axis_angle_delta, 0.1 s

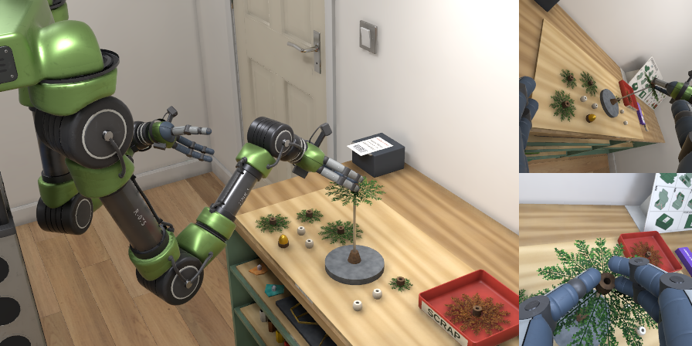R 650 -105 241, 74 -41 -54, -25 -91 34, 9, tips 0 -13 145, 12 11 145, -12 15 147. L 448 288 222, 81 -54 -22, -19 -60 77, 126, tips 0 75 145, 12 -74 147, -12 -74 147. Base. Camera -57 -1266 1005, 34 81 -48, 91 -41 -6

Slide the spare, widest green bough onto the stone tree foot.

right position: 0.0 0.0 -3.9; gripper: 0.5; thumb: 0.0 0.3 -0.1; index: 0.0 0.0 0.0; middle: 0.0 -0.4 -0.1
left position: 0.0 0.0 0.0
base: 0.0 0.0 0.0
